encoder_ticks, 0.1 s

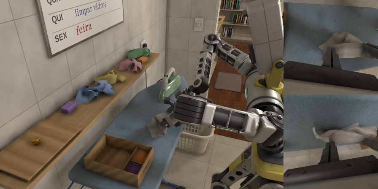R joints 112 32 -124 130 -139 61 -77, 447 -77 961, 67 17 -72, -25 97 0, 2. L joints 114 27 -126 126 -138 53 -80, 455 46 961, 64 -26 -73, -37 -93 0, 2. Torso joints 406. Base. Camera 236 941 1653, 30 -81 -50, -94 -33 -2
3326,2414,632,3527,463,2746,1171,2,3350,2360,614,3480,479,2656,1134,2,406,0,0,2048

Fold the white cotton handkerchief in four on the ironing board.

3322,2413,629,3531,455,2753,1176,5,3348,2360,613,3485,475,2664,1139,0,406,0,0,2048
